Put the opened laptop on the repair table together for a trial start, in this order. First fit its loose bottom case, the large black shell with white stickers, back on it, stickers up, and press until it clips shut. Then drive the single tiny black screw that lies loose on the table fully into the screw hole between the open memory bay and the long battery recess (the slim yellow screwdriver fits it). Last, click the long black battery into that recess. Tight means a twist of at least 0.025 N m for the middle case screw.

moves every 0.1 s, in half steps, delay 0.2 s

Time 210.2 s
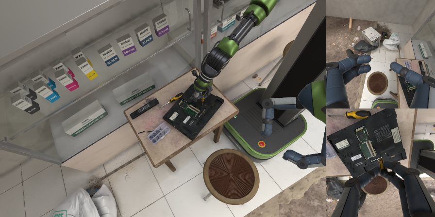C561 R515697370500600507584496554000t500492644i512514646m488506647e588604428 L537592274434564461449499586038t500528629i512473630m488473630e638604327

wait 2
R504500499
R508500497
R511498495
R509498495
R506498497
hold
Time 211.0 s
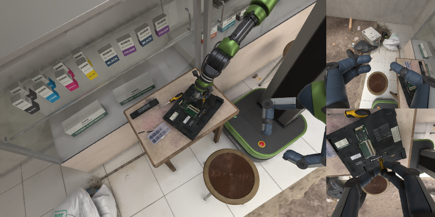C561 R516697369500600507584496554000t500492644i512514646m488506647e588604428 L537593274434564461449499586038t500528629i512473630m488473630e638604327

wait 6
R502500502
R502502502m500499499
R504504503
R502504502
R502506500
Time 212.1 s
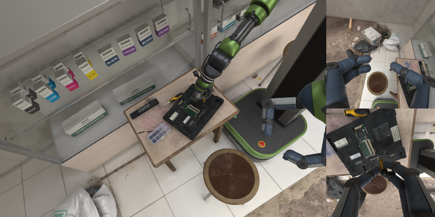C561 R516698369500600507584496554000t500492644i512514646m488506646e588604428 L537593274434564461449499586038t500528629i512473630m488473630e638604327

hold
R502506500
hold
R502502502
Rt500507497m500498499
Rt500508497i500489496
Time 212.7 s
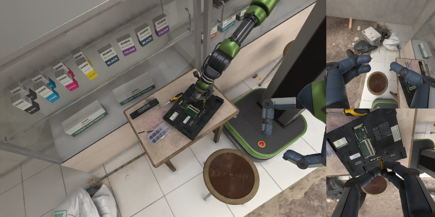C561 R516699369500600507584497554000t500492644i512514646m488506646e588604428 L537592274434564461449499586038t500528629i512473630m488473630e638604327

Rt500509496i500488495m500497498
hold
Ri500488496
Ri500489496m500497499
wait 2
R502498502
R502496502
Rt500507497m500498499
R500496502t500505498i500490497m500499500
R499498504
hold
R500500502
hold
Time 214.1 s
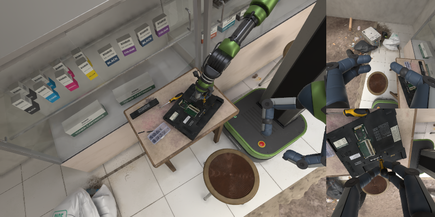C561 R516698369500600507584496554000t500492644i512514646m488506646e588604428 L537592274434564461449499586038t500528629i512473630m488473630e638604327

R500502500
R500504500
hold
hold
Rt500506498i500490496
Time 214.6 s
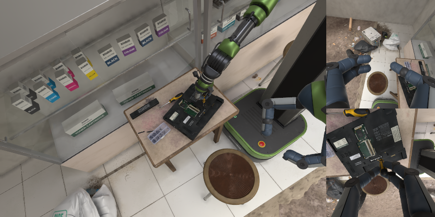C561 R516699369500600507584496554000t500492644i512514646m488506646e588604427 L537592274434564461449499586038t500528629i512473630m488473630e638604327

Rt500507497i500489496m500498499
Rt500508496i500488495m500497498
Rt500509496
hold
Ri500489496
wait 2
R499500504500522498500
R495502507499548496500
R495502507499580496500
R495502507498602498500
R495502507500620500500
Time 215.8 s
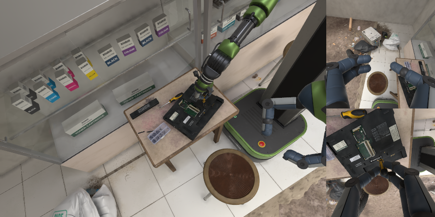C561 R516699370503600507591495541000t500493644i512514646m488506646e586604426 L537592274434564461449499586038t500528629i512473630m488473630e638604327

R497502508502634502500
R497500508502644502500
R499500508504648503500
R501502508504648503500
R503502506504648501500
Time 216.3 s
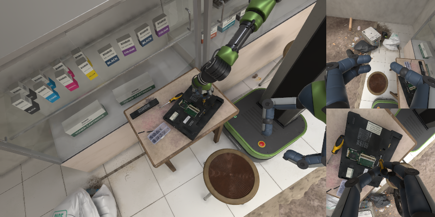C561 R515699371508600501589494456000t500493644i512514646m488506646e579603418 L537593274434564461449499586038t500528629i512473630m488473630e638604327

R505500507504648501500
R505500505502650498500
R505500505502650498500
R506502503502648498500
R508502503502648498500
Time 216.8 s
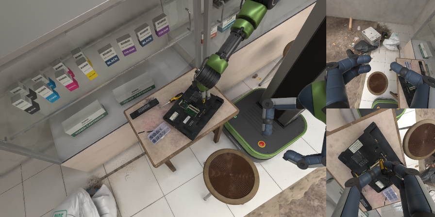C561 R516699372504600494506494400000t500493644i512514646m488506646e569601409 L537593274434564461449499586038t500528629i512473630m488473630e638604327

R508500503502648498500
R508500501501648496500
R506500499501648496500
R504502499500650498500
R504502497500650498500
